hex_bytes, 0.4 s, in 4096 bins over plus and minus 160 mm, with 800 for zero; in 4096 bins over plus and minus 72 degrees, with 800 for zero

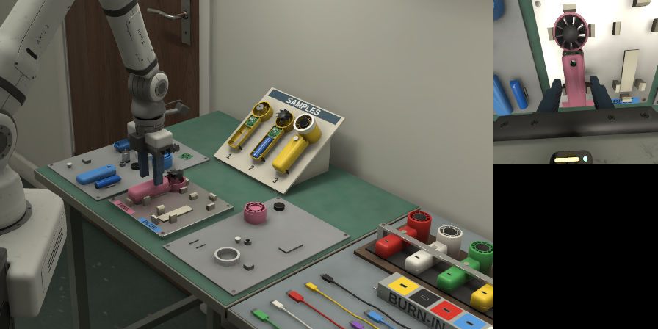R -197 880 1665, 0 100 0, 68 0 -74, 43. Base. Camera 942, 1 45 89, 100 -2 0

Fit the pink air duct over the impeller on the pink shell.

970A99791800800800717800800800
